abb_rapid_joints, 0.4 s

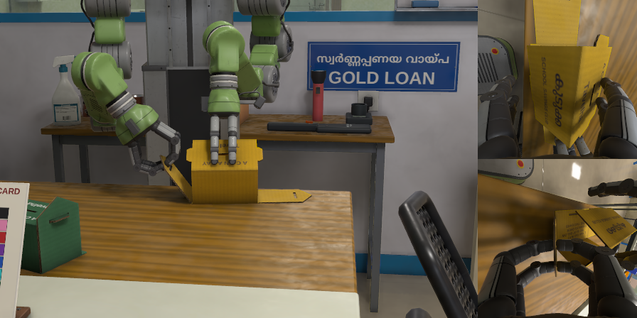R joints -5 -2 38 87 158 149 53, 478 -15 71, -1 59 -81, 0 81 59, 0, tips 18 -10 130, 18 4 130, -18 4 129, -18 -10 129. L joints -17 -36 82 76 47 -137 -114, 457 99 81, 25 -1 -97, 97 -1 25, 126, tips 18 75 146, 18 -74 146, -18 -74 146, -18 75 146. Torso joints 618. Base. Camera 1881 120 442, -97 1 -25, 1 100 -1
T_ROB_R: MoveAbsJ [-4.9,-1.7,37.6,86.6,158.3,149.5,52.6], vmax, fine, tool0;
T_ROB_R: g_MoveTo 0.0;
T_ROB_R: Set_thumb [18.1,-9.6,129.8];
T_ROB_R: Set_index [18.4,4.3,129.7];
T_ROB_R: Set_middle [-18.4,4.5,128.6];
T_ROB_R: Set_ring [-18.4,-10.3,128.8];
T_ROB_L: MoveAbsJ [-17.3,-36.0,81.7,75.6,47.2,-136.5,-113.5], vmax, fine, tool0;
T_ROB_L: g_MoveTo 126.1;
T_ROB_L: Set_thumb [18.3,75.1,146.1];
T_ROB_L: Set_index [18.4,-74.2,146.5];
T_ROB_L: Set_middle [-18.4,-74.0,146.4];
T_ROB_L: Set_ring [-18.4,75.3,145.9];
Set_torso [618.1];
Set_base [0.0,0.0,0.0];

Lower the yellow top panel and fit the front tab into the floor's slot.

T_ROB_R: MoveAbsJ [-4.9,-1.7,37.4,86.9,158.6,149.0,53.0], vmax, fine, tool0;
T_ROB_R: Set_thumb [18.3,5.1,118.3];
T_ROB_R: Set_index [17.4,-15.0,117.0];
T_ROB_R: Set_middle [-19.4,-16.6,110.5];
T_ROB_R: Set_ring [-19.4,11.6,111.7];
T_ROB_L: MoveAbsJ [-19.2,-40.5,75.2,86.7,39.3,-128.2,-118.1], vmax, fine, tool0;
T_ROB_L: Set_thumb [18.3,73.7,146.7];
T_ROB_L: Set_index [18.4,-73.5,146.1];
T_ROB_L: Set_middle [-18.4,-73.9,146.5];
T_ROB_L: Set_ring [-18.4,73.8,146.5];
